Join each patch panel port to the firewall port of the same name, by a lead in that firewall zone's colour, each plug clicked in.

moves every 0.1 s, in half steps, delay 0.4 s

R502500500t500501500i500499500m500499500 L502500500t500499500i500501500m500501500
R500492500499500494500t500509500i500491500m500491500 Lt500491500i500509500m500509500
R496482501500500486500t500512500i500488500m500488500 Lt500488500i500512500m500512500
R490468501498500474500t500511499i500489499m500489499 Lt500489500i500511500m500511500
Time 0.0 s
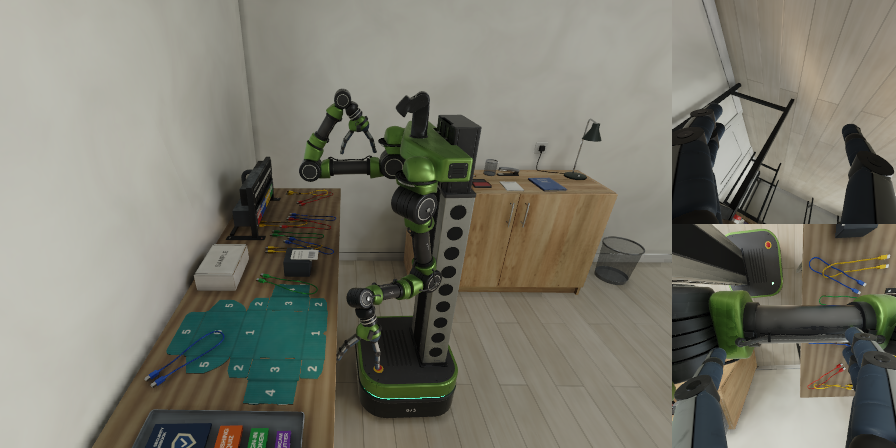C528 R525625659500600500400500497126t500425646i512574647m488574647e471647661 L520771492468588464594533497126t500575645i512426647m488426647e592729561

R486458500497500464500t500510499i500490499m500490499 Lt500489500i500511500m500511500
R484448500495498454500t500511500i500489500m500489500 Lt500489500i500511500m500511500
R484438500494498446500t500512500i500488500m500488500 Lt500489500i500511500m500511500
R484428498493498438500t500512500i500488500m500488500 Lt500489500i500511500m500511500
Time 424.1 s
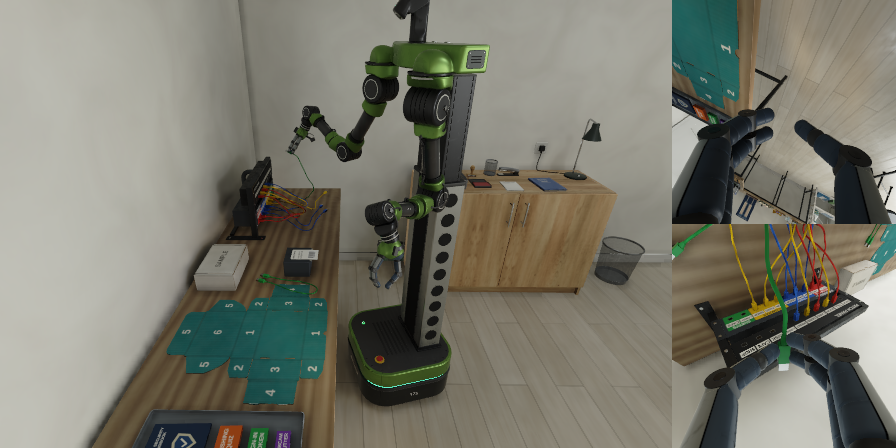C528 R437655756455575451511450414007t500487645i512511647m488512647e517640709 L539692501476588458593533517022t500520646i512481647m488481647e594650583

R473570486528464476500
R473598488526492474500
R474618492526520478500
R476628494527538482500
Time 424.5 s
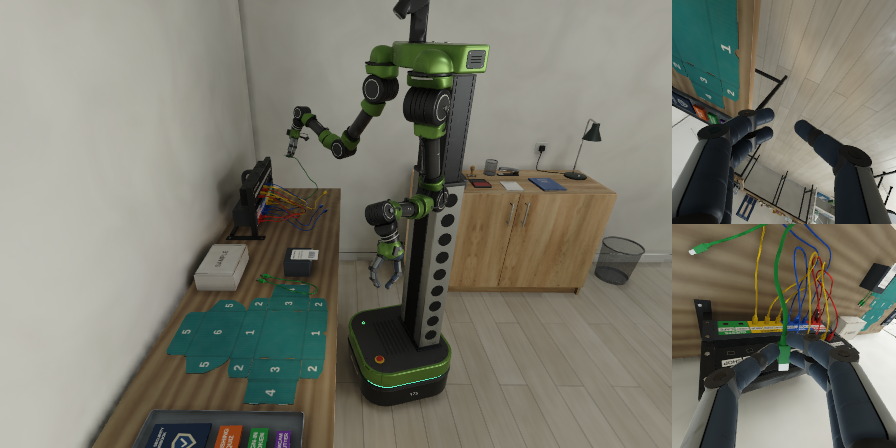C528 R434659754480585452538461416007t500487645i512511647m488512647e510636710 L539692501476588459593533517022t500520646i512481647m488481647e594650583

R478630495529546488500
R478630495531546492500
R476628496532540496500
R474622496534532498500
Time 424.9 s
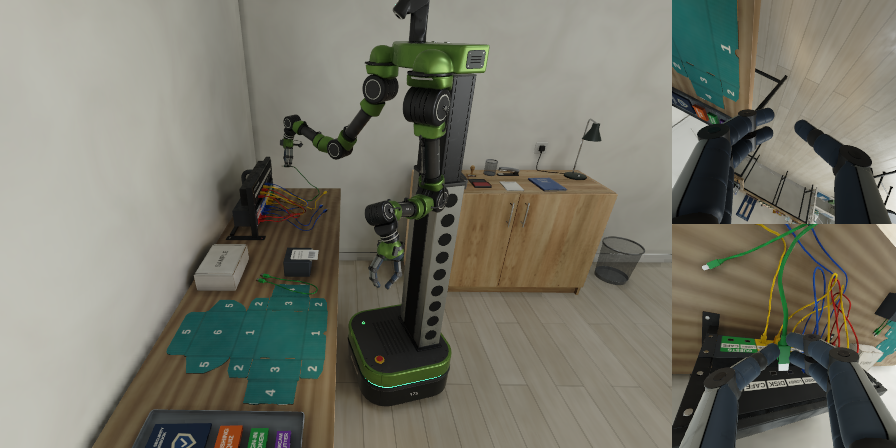C528 R430675753495593463537468413007t500487645i512511647m488512647e505635706 L539692501476588459593533517022t500520646i512481647m488481647e594650584

R472612496532522502500
R472596496530514504500
R474578496524508506500
R478560497518504505500
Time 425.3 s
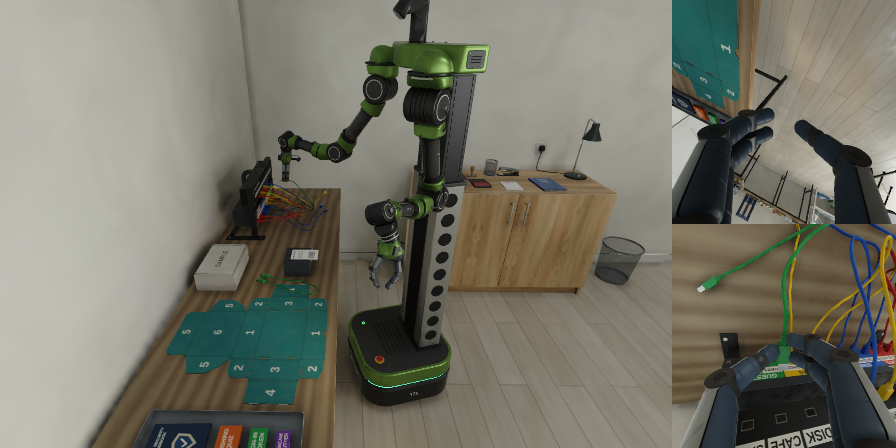C528 R426696753493598480513481403007t500487645i512511647m488512647e505638700 L539692501476588459593533517022t500520646i512481647m488481647e594650584

R486536497512502503500
hold
hold
R502500498
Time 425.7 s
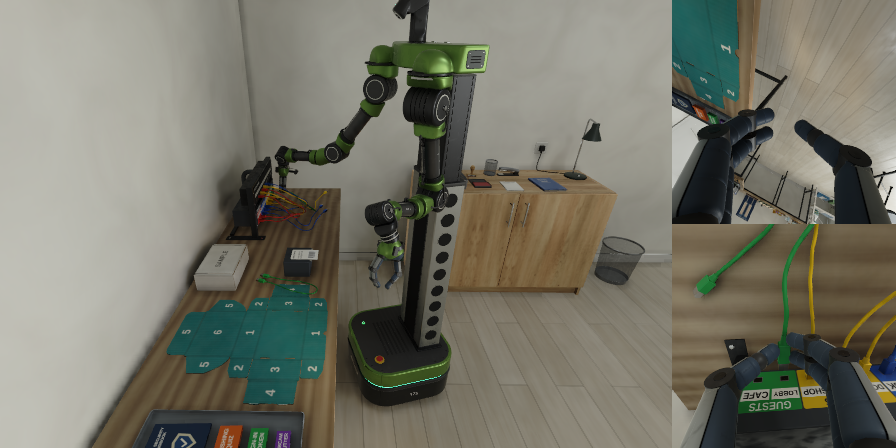C528 R421712753490599496505496400007t500487645i512511647m488512647e502637697 L539692501476588459593533517022t500520646i512481647m488481647e594650584

hold
hold
hold
hold
